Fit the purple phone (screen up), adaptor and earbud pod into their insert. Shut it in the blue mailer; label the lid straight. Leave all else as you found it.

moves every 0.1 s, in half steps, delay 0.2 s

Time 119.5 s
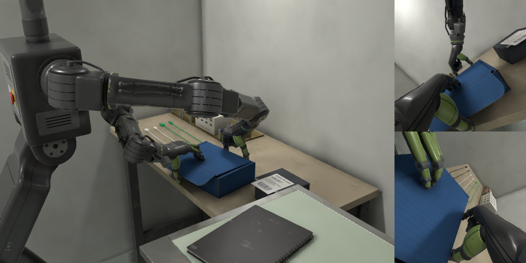C523 R533654579515598514435499576055t514499625i514594626m506544571r490540563l479539557e505578499 L494655555534589529433545440090t515506624i521400625m504401625r488400621l472401605e431619595

Rt501506501i501494501m500500497r500500497l501500498 L509466515
Rt501504500i501497500 L512470518503500497500t500495501
Rt501500500i501500500m500500497r500500497l501501498 L518474520507500492500t500493502
R496500498498500499500t501498500i501502500r500501499 L523480522508500490500
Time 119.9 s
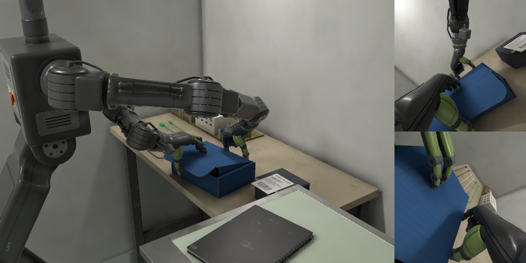C523 R533654579515598514435499576050t514502625i514591626m506544570r490540563l478540557e505578499 L496648556531591527432542440094t515510623i521401625m504401625r488400621l472401605e432617597

Rt501497500i501503500m500500499 L526486526t500491502
Rt501497500m500500501r500500501l500500501 L527494528t500492502
Rt502497500i502502500m500500502r499500502l500499502 L528500531496498505500t500492502
Rt502497500m500500503 L530504532492498510500
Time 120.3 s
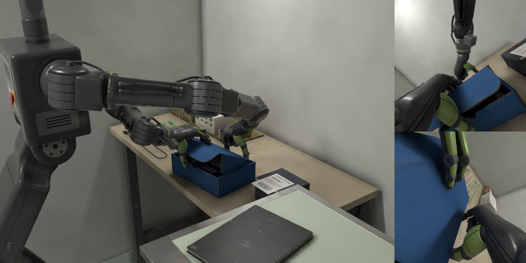C523 R533654579516598513436500577050t513503625i514592626m506544568r490541560l479540555e505578499 L500644560535588531433547442093t515508624i521400625m504400625r488400621l472401605e434615600

Rm500500503r500500502 L528510531488498514500i500503501m500504500e504488517
Ri502502500l500500501 L519512523488500514500i499505501
Ri502501500 L507510514i499506502m500507501r500504501
Rt502502500i502499500 Lt500493501i499507502m500507501
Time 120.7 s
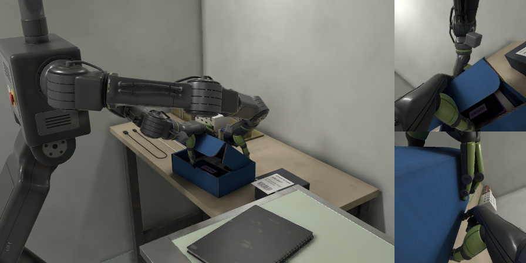C523 R533654579516598513436500577053t513500625i513593626m506544571r490541562l479540557e505578499 L506643565531591527432541440095t515506624i521397624m504396625r487398621l472400605e435613602

Rt502503500i502497500m500500498r500500499l500500499 L498508506497498503500t500493501i500508502m500508501r500504501
Rm500500497r500500498l500500498 Lm500508501r500504501
Rt502500500i502501500 L500508506493498508500i500508502m500508501r500504501
Rt502499500m500500499 L501510507488500513500i500508502m500509502r500504501l500501500e501496507
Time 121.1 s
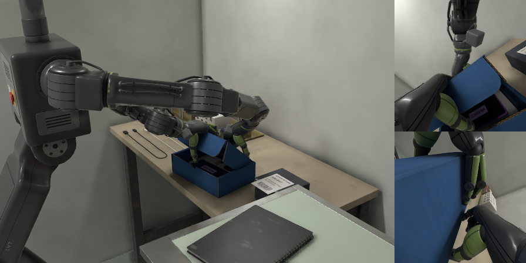C523 R533654579516598513436500577051t513501625i514591626m506544571r490541563l478540557e505577499 L508643566530592525431539439092t515505625i521398625m504398624r488399621l472400605e435612603

Rt502498500i502503500m500500501l501500500 L503514508486500518500t500495501i500509502r500505501e507484514
Ri501502500m500500502r500500501l501500501 L503518508483500521500i500510502m500510502e511478515
Rt501498500i501502500r500500502 L501520507483500521500l500501501e511478515
Ri501502500m500500502l500500502 L500518506483500521500t500495501i500509502m500510501e509478515
